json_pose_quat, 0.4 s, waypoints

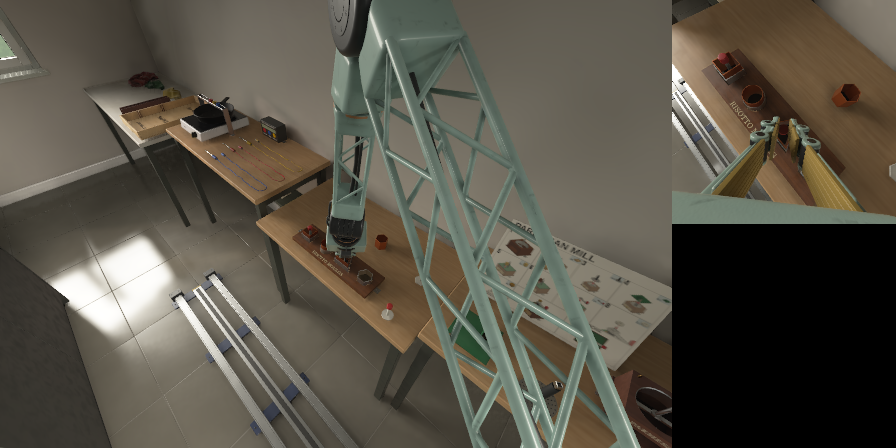R 715 361 83, 42 9 -90, 20 -98 0, 19. Base. Head 14 45. Camera 59 230 889, 69 18 -70, 25 -97 0
{"arm": {"position": [0.715, 0.361, 0.083], "rotation": [0.023, -0.970, -0.099, -0.220], "gripper": 0.019}, "base": [0.000, 0.000, 0.000], "head": [0.250, 0.777]}

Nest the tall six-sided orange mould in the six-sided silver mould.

{"arm": {"position": [0.715, 0.361, 0.085], "rotation": [0.024, -0.970, -0.098, -0.219], "gripper": 0.033}}
